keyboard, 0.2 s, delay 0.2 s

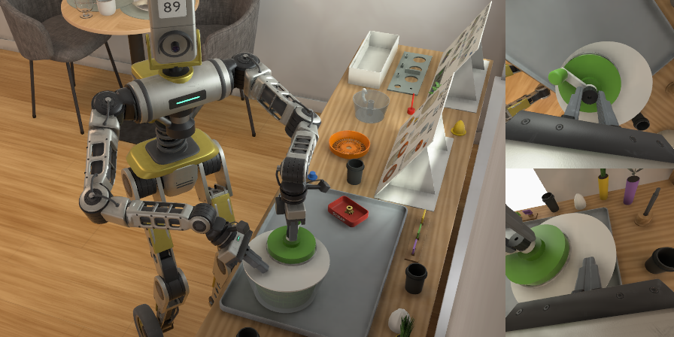R 12 1320 1280, 73 66 -19, -25 0 -97, 0. L 91 1276 1367, 0 100 0, 11 0 -99, 26. Base. Camera 1461, -1 61 79, 100 1 0

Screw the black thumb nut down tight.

L> e24 x26
